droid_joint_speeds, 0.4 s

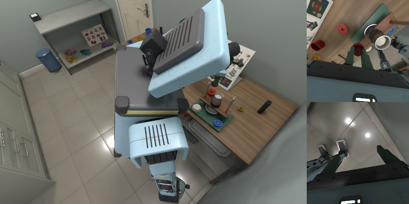R joints 19 23 -73 40 25 -20 52, 118 -301 393, 0 0 -100, -2 -100 0, 110. L joints 118 34 -91 107 -79 93 46, 437 129 1075, -2 1 -100, -47 -88 0, 21. Torso joints 475. Base. Camera 31 -427 1716, 2 60 -80, 99 -14 -8

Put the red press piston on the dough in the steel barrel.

[0.00, 0.00, 0.00, 0.01, -0.01, -0.01, 0.00, 0.00, 0.03, -0.50, 0.10, -0.30, 0.07, 0.07, -0.19, 0.84, 0.000, 0.000, 0.000, 0.000]
